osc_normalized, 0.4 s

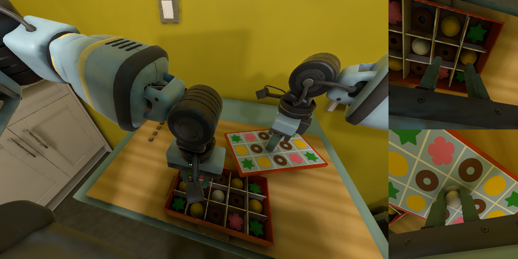R 543 -132 91, 1 0 -100, 92 -39 0, 23. L 381 63 73, 0 0 -100, 0 100 0, 40. Base. Head 15 44. Camera 220 22 409, 70 19 -69, 27 -96 0

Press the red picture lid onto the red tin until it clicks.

[-0.112, 0.088, -0.002, -0.001, -0.003, 0.467, 1.00, 0.037, 0.115, 0.027, 0.000, 0.000, 0.000, 0.28, 0.000, 0.000, 0.000, 0.000, 0.000]
